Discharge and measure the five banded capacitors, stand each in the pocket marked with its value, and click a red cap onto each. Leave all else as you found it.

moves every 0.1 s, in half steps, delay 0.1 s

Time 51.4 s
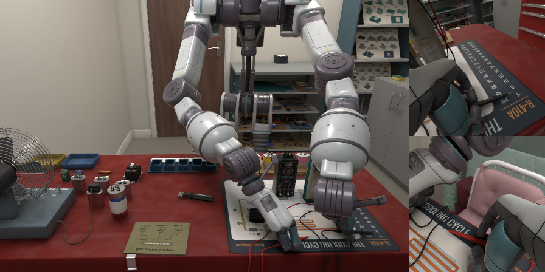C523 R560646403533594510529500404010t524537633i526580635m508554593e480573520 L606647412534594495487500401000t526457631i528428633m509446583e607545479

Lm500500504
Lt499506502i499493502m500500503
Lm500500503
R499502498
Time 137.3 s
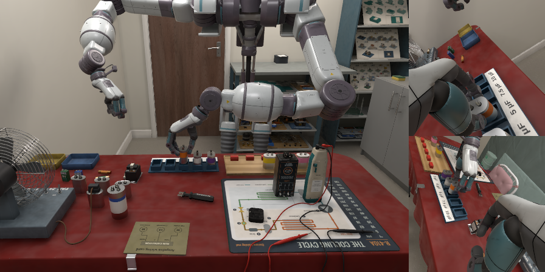C523 R408600534500600500570500429009t524537633i526580636m508554593e388481643 L480625508501600500600499502024t521465653i534420655m508420654e619571497

L506510501505488504500
L506512501502492503500
L502510499
L498512501
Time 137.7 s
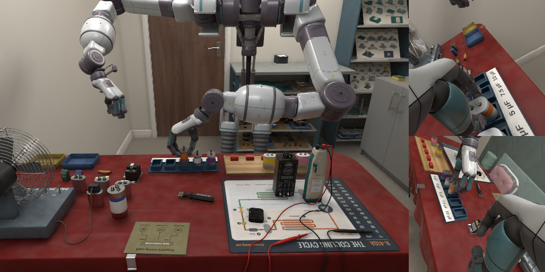C523 R408600534500600500570500429009t524537633i526580636m508554593e388481643 L481626508498600502600501508024t521465653i534420655m508420654e621573500

L500498500
hold
hold
hold
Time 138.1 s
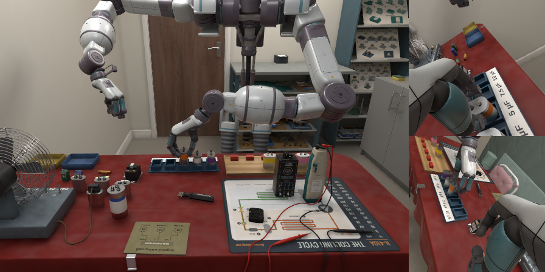C523 R408600534500600500570500429009t524537633i526580636m508554593e388481643 L481626508498600502600502509024t521465653i534420655m508420654e621574500

hold
hold
hold
L500502500
L500504500
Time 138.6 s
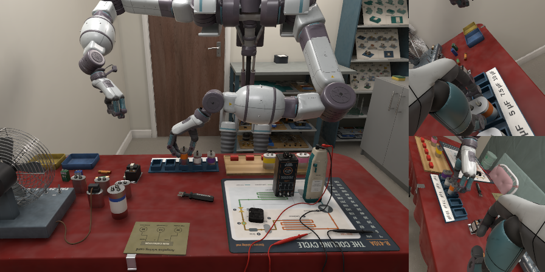C523 R408600534500600500570500429009t524537633i526580636m508554593e388481643 L481627508498600502600502509024t521465653i534420655m508420654e621574500

L500506500
L500506500
hold
L500502500
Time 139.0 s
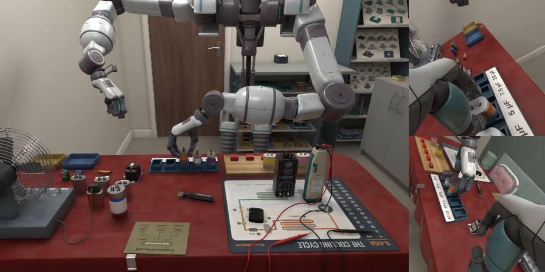C523 R408600534500600500570500429009t524537633i526580636m508554593e388481643 L481628508498600502600502508024t521465653i534420655m508420654e621574500

L500504500
L500506500
L502506499
L502504499
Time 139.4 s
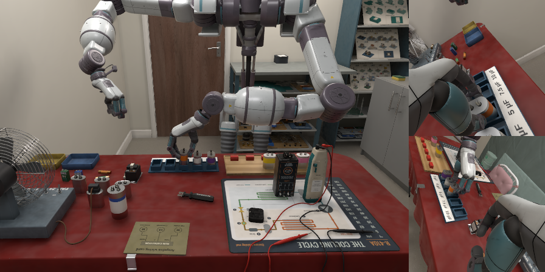C523 R408600534500600500570500429009t524537633i526580636m508554593e388481643 L480629508498600502600502508024t521465653i534420655m508420654e621574501

L500504500
L501506502
L501506502
L500506500
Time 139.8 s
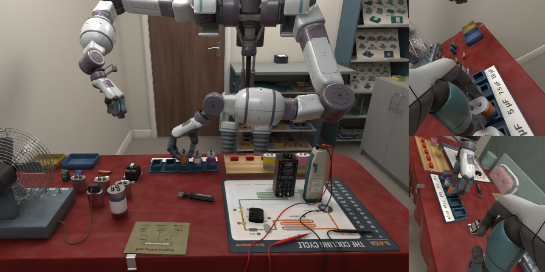C523 R408600534500600500570500429009t524537633i526580636m508554593e388481643 L481630508498600502600502508024t521465653i534420655m508420654e621575501

L500506500
L500506500
L500504500
L501504502
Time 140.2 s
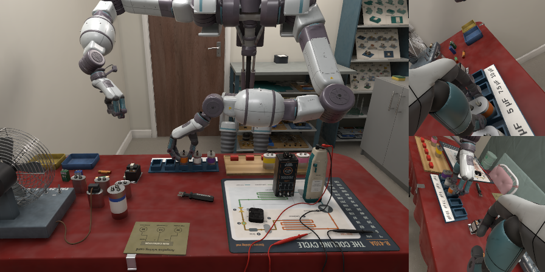C523 R408600534500600500570500429009t524537633i526580636m508554593e388481643 L480631508498600502600502509024t521465653i534420655m508420654e621575501

L501504502
L501506502
L500506500
L500506500
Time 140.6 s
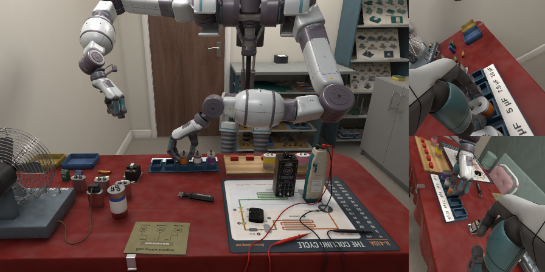C523 R408600534500600500570500429009t524537633i526580636m508554593e388481643 L480632508498600502600502508024t521465653i534420655m508420654e621575502

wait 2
L503502500
L502502499
hold
L500498497
L499498498
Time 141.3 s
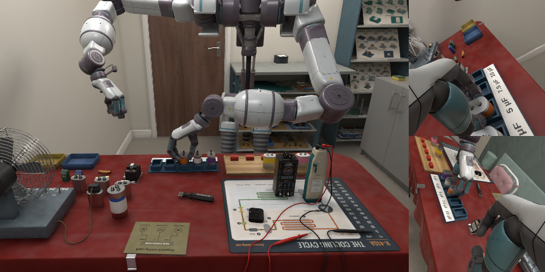C523 R408600534500600500570500429009t524537633i526580636m508554593e388481643 L480632508498600502600501508024t521465653i534420655m508420654e621575502

L498500501
L500498503
hold
L501500502
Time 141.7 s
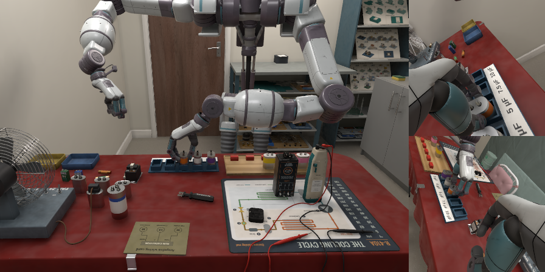C523 R408600534500600500570500429009t524537633i526580636m508554593e388481643 L480631508498600502600502509024t521465653i534420655m508420654e621576502

L500504503
L498506501
L500506500
L500506500
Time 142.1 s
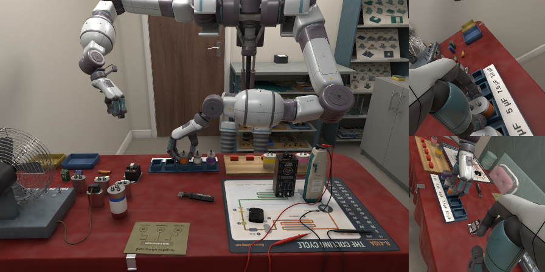C523 R408600534500600500570500429009t524537633i526580636m508554593e388481643 L480632509498600502600502509024t521465653i534420655m508420654e621576502

L500504503
L501502502
L506502501
L503502500
L502500499
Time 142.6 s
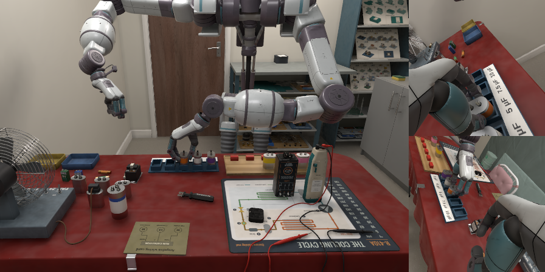C523 R408600534500600500570500429009t524537633i526580636m508554593e388481643 L481632509498600502600502509024t520465653i534420655m508420654e621576502

L504500499
L503502500
hold
L500504500
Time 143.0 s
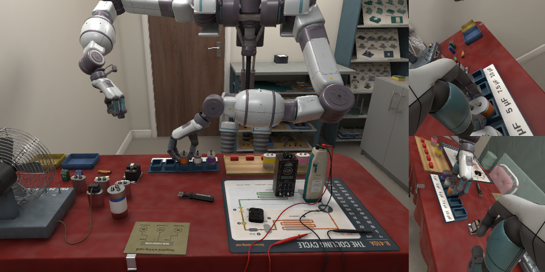C523 R408600534500600500570500429009t524537633i526580636m508554593e388481643 L480632509498600502600502508024t520465653i534420655m508420654e621576502

L500506500
L503506500
L503504498
L504502495
L502502499
L500504500
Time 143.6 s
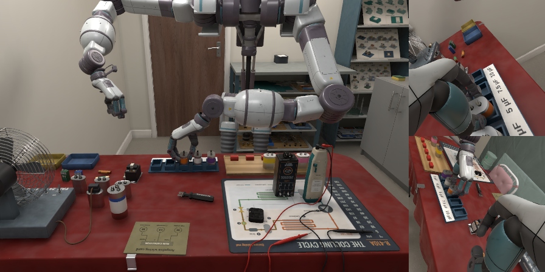C523 R408600535500600500570500429009t524537633i526580636m508554593e388481643 L481632508498600502600502508024t521465653i534420655m508420654e621576502

hold
L500506500
hold
hold
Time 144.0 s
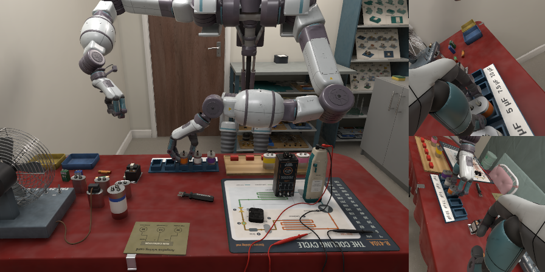C523 R408600534500600500570500429009t524537633i526580636m508554593e388481643 L480632508498600502600502509024t521465653i534420655m508420654e621576502

L500504497
L499502496
hold
L498498497
L496500498
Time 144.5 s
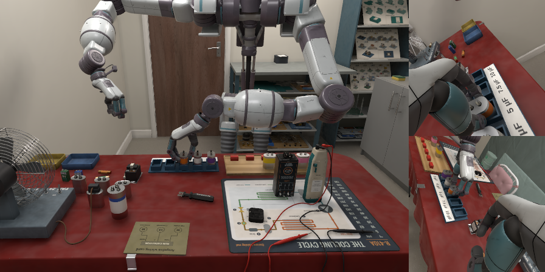C523 R408600534500600500570500429009t524537633i526580636m508554593e388481643 L480632508498600502600501508024t521465653i534420655m508420654e621576502

L497498500
L498498501
hold
L497502500
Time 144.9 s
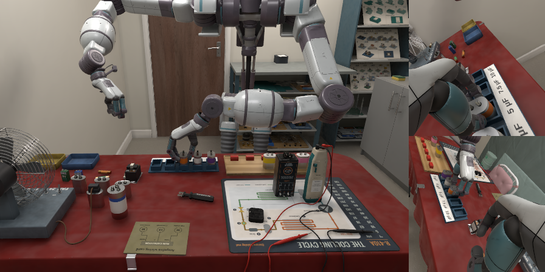C523 R408600534500600500570500429009t524537633i526580636m508554593e388481643 L480631508498600502600501509024t521465653i534420655m508420654e621576502

L500504500
L500506500
L500508500
hold
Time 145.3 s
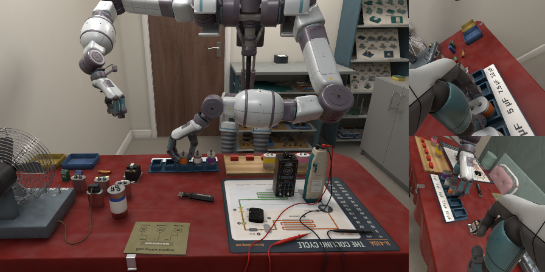C523 R408600534500600500570500429009t524537633i526580636m508554593e388481643 L480632508498600502600502508024t521465653i534420655m508420654e621576502

L498506501
L498504504
L499502506
hold
L501498504
L500500503
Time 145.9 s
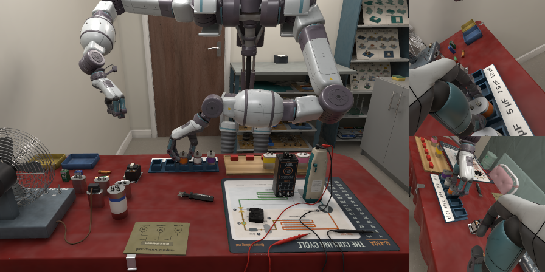C523 R408600534500600500570500429009t524537633i526580636m508554593e388481643 L480632509498600502600502509024t520465653i534420655m508420654e620576502

L501502502
L501504502
L501504502
L501506502
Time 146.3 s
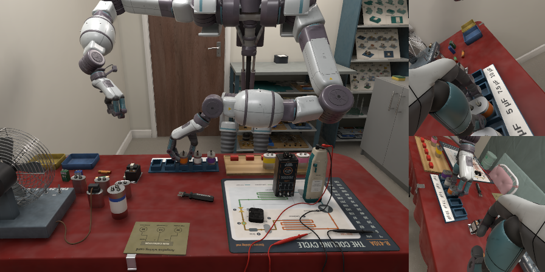C523 R408600534500600500570500429009t524537633i526580636m508554593e388481643 L480632509498600501600502509024t520465653i534420655m508420654e621576502

L500506503
L504502505
L506502505502500499500
L501504502
L497504500
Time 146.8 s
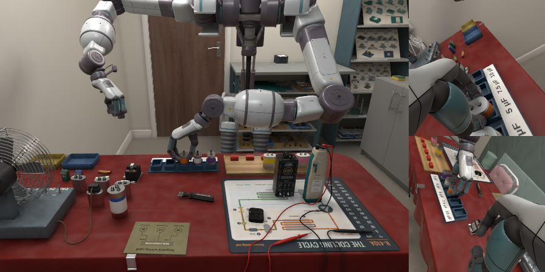C523 R408600534500600500570500429009t524537633i526580636m508554593e388481643 L480632509498600502600502509024t520465653i533420655m508420654e621576502

hold
L500506500
hold
L501504502
L504500502
L506502501
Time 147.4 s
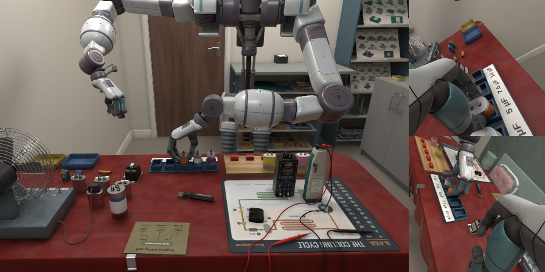C523 R408600534500600500570500429009t524537633i526580636m508554593e388481643 L480632509499600502600501509024t520465653i534420655m508420654e621576502

L506500501
L503498500
L500500500
L500504500
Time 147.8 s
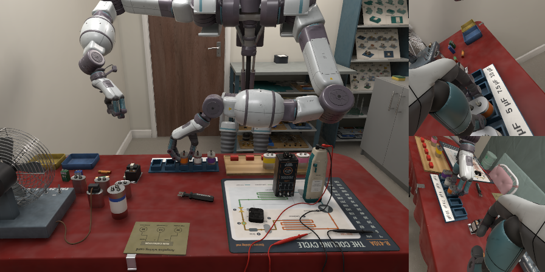C523 R408600534500600500570500429009t524537633i526580636m508554593e388481643 L481631509498600502600501509024t520465653i534420655m508420654e621576502

hold
L501506502
L500508500
L504506499
L505504496
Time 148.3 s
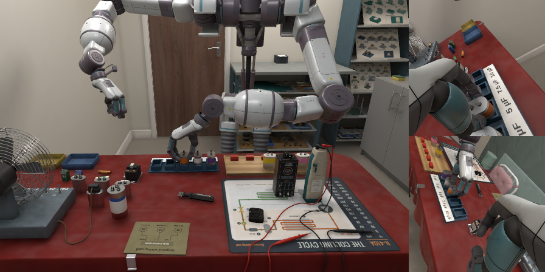C523 R408600534500600500570500429009t524537633i526580636m508554593e388481643 L480632509499600502600501509024t520465653i534420655m508420654e621576502

L506504495
L506502495
L502500496i497521493m500516494
L500502497
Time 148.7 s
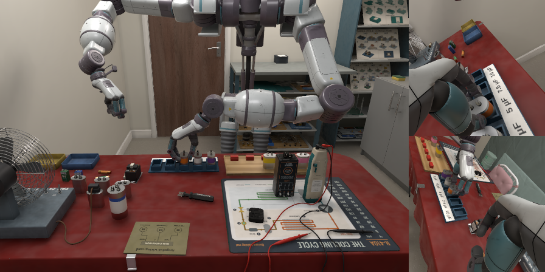C523 R408600535500600500570500429009t524537633i526580636m508554593e388481643 L481632508498600502600501508024t521465653i534420655m508420654e621576502

L500504497
hold
L502506499
hold
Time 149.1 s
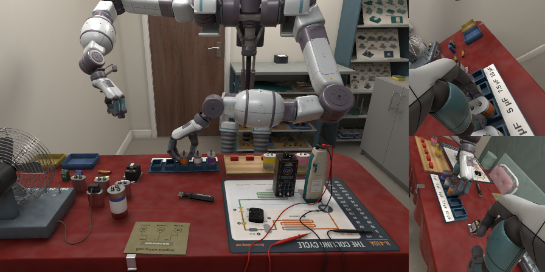C523 R408600534500600500570500429009t524537633i526580636m508554593e388481643 L481632508498600502600501509024t521465653i534420655m509420654e621576502

L501504494
L501502494
L502502493
L499500496
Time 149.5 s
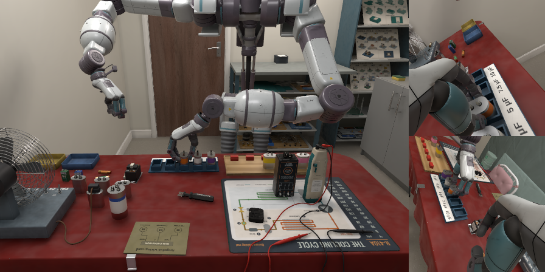C523 R408600535500600500570500429009t524537633i526580636m508554593e388481643 L481632508499600502600501508024t521465653i534420655m509420654e621576502

L498500497
L499502498
L499504498
hold
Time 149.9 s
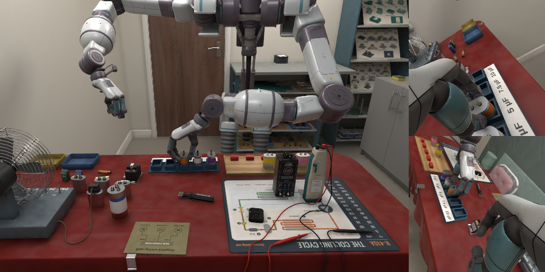C523 R408600534500600500570500429009t524537633i526580636m508554593e388481643 L480631508499600502600501509024t521465653i534420655m509420654e621576502

L499506498
L500504497
L498502497
L496502498
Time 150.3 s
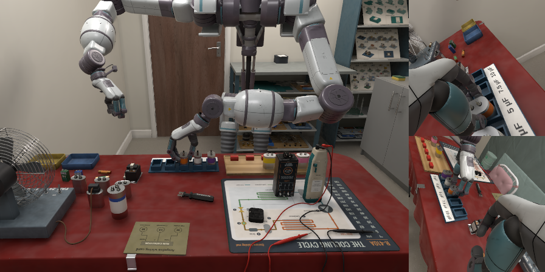C523 R408600535500600500570500429009t524537633i526580636m508554593e388481643 L480632508499600502600501509024t522465653i534420655m509420654e621576502

L497502500
L500504500
hold
L500506500
